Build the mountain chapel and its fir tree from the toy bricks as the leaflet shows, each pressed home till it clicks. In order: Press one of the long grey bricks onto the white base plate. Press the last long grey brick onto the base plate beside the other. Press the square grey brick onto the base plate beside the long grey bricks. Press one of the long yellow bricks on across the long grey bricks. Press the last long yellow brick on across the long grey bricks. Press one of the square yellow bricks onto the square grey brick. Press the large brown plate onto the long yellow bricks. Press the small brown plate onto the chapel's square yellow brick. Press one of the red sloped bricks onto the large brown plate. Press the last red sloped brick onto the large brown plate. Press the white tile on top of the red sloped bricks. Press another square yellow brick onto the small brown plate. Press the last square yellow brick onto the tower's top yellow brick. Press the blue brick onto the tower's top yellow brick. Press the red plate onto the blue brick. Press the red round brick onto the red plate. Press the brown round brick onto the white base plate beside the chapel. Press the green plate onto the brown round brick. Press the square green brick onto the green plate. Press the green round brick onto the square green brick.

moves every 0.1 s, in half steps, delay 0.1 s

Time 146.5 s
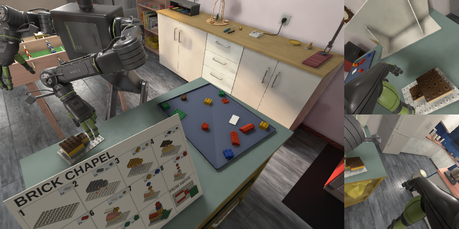C544 R353605408500600499478499402096t515488623i521606624m504606625r487607622l472604602e285561455 L419642374500600500418500557084t515502624i524404626m506402625r490460566l479461559e469571393

L609500528501480502500t500498500e593496528
L609500528500480500500t500491500i500501500m500502500r500500499e591494535
L607500526500478500500t500498500m500504500r500499500e590502541
L607500526502478499500t500491500i500504500m500505500r500500499l500500499e591506549
L608498524502478499500t500503500i500501500m500502500r500500501l500500501e589504558
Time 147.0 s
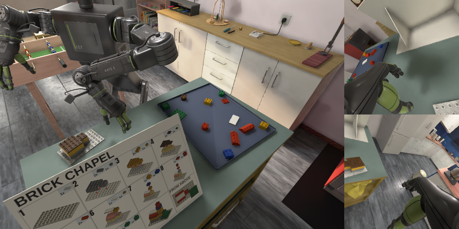C544 R354605408500600499478499402096t515488623i521606624m504606625r487607622l472604602e285561455 L449642380499600500408499540072t515495624i523409625m506408625r490460566l479461559e494571402

L608500524500478500500e585508566
L608498524500480500500i500499500l500500501e583510574
L608500522500480500500t500502500
L609500519500478500500r500500499
L609498519500478500500
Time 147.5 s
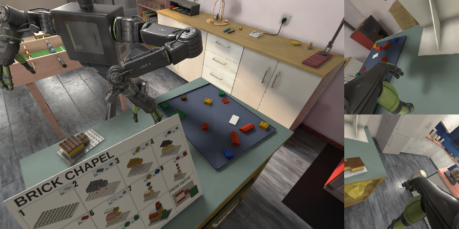C544 R354605408500600499478499402096t515488623i521606624m504606625r487607622l472604602e285561455 L479643386497600500402497521074t515498624i523409626m506409625r490460567l478461560e519573421

L609498519500480500500
L609500517500480500500
L608500515500478500500
L608498514499478498500
L609498511499478498500
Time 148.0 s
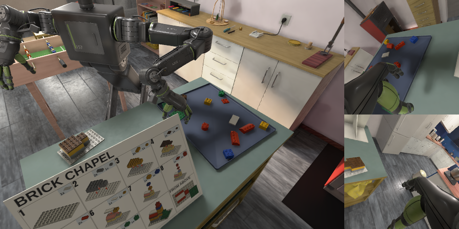C544 R354605408500600499478499402096t515488623i521606624m504606625r487607622l472604602e285561455 L510643390496600500400496500074t515498624i523409626m506409625r490460566l478461560e533580446

L609498511500478500500
L608500509500480500500e505522546
L608500507499480498500e505516534
L607498505498478499500e502510522
L607498505500478500500
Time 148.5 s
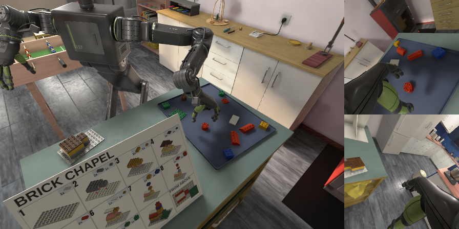C544 R354605408500600499478499402096t515488623i521606624m504606625r487607622l472604602e285561455 L540643392496600500402496480074t515498624i523409626m506409625r490460566l478461560e536585460

L609498503500480500500
L608500501499480498500
L606500501498480499500
L604502502498480499500
L600508501499480498500
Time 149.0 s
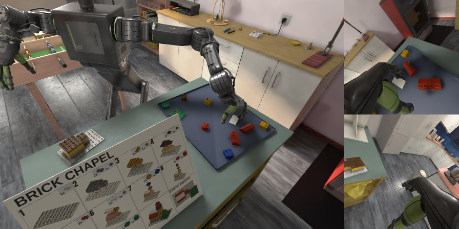C544 R354605408500600499478499402096t515488623i521606624m504606625r487607622l472604602e285561455 L570644392495600498408494461074t515498624i523409626m506409625r490460566l478461560e536584459

L589516500500482500500
L564522499499488498500
L539526497499492496500
L516516498
hold
